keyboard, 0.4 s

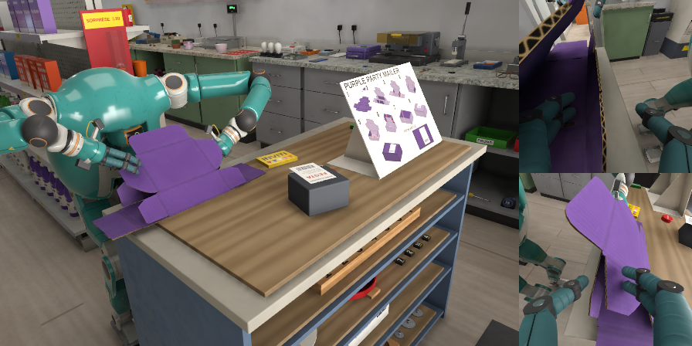R -370 393 965, 55 63 54, 80 -21 -57, 47, tips 0 -33 145, 12 31 147, -12 32 146. L -225 481 1126, -69 50 -52, -55 10 83, 85, tips 0 52 145, 12 -51 147, -12 -51 147. Base. Camera 513, -2 41 91, 100 5 0

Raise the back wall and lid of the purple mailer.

R> d19 r17 s16 i4 e3 x1 L> z3 middle 0 -1 -1
